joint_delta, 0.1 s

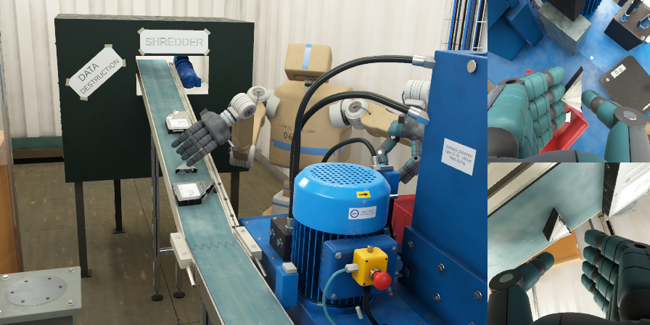R joints 69 -2 90 -46 -114 -34, 719 -208 211, 52 -59 -62, 84 49 25, 48, tips 0 -39 181, 43 35 184, 14 35 184, -14 35 184, -43 35 184. L joints 55 75 82 -108 105 -86, 634 530 243, 44 -4 -90, -8 -100 1, 26, tips 0 35 180, 43 -17 183, 14 -17 183, -14 -17 183, -43 -17 183. Torso joints 245. Camera 2260 835 742, -85 -44 -29, -47 88 3

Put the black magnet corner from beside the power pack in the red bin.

R500500500500500500499t500500500i500500500m500500500r500500500l500500500 L475524497501483396485t500489498i500505498m500505498r500504499l500504499
